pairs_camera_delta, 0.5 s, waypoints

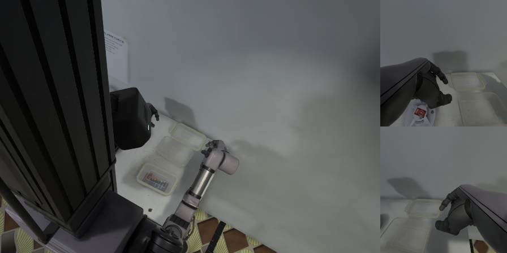R 74 103 1488, -65 14 74, 57 -55 61, 14, tips 15 26 125, 22 66 125, 5 44 74, -11 40 66, -27 38 60. L -169 -23 1531, 44 71 55, -30 69 -66, 14, tips 15 -26 124, 22 -67 126, 5 -43 74, -11 -40 66, -27 -38 60. Base. Camera 1406, 14 -55 -82

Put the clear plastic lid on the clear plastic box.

R: position x=+28 y=-6 z=+111 rotation rx=-2.2 ry=+3.6 rz=-3.1 thumb thumb_x=+0 thumb_y=+0 thumb_z=+0 index index_x=+0 index_y=+0 index_z=+0 middle middle_x=+0 middle_y=+0 middle_z=+1 ring ring_x=+0 ring_y=+0 ring_z=+1 little little_x=+0 little_y=+0 little_z=+0 | L: position x=+42 y=+0 z=+108 rotation rx=+2.6 ry=-3.5 rz=+3.2 grip=+1 thumb thumb_x=+0 thumb_y=+0 thumb_z=+0 index index_x=+0 index_y=-1 index_z=+0 middle middle_x=+0 middle_y=+0 middle_z=+0 ring ring_x=+0 ring_y=+0 ring_z=+0 little little_x=+0 little_y=+0 little_z=+0 | base forward=+0 left=+0 turn_left=+0.0
